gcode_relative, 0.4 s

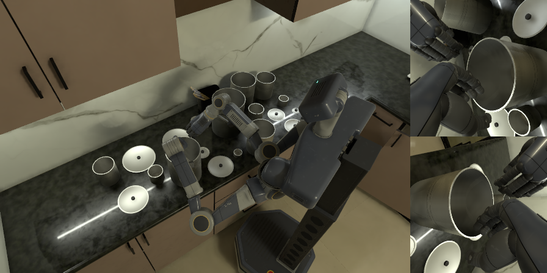R 554 109 280, 46 -16 -87, 5 99 -16, 34, tips 15 22 124, 21 71 125, 4 72 126, -12 72 122, -28 74 109. L 548 280 280, 45 18 -87, -11 98 15, 34, tips 15 -22 124, 21 -71 126, 4 -72 125, -12 -72 122, -27 -74 109. Base. Camera -72 763 1321, 42 -48 -77, -77 -64 -2

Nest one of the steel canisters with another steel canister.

T1 G91 G1 X8.2 Y10.5 Z-17.9 A0.0 B0.0 C0.4 S34.3
T2 G91 G1 X7.8 Y10.6 Z-18.0 A0.2 B-0.2 C0.5 S34.1
